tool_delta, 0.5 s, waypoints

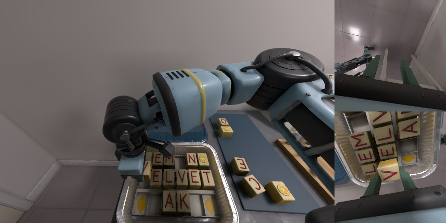R -79 352 161, 1 100 1, 2 1 -100, 44. L -415 296 59, 0 100 1, 1 -1 100, 50. Base. Head -10 38. Camera 454, 0 62 78, 100 0 0

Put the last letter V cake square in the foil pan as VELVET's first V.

R492500506500499505499 L500500500 B500500500
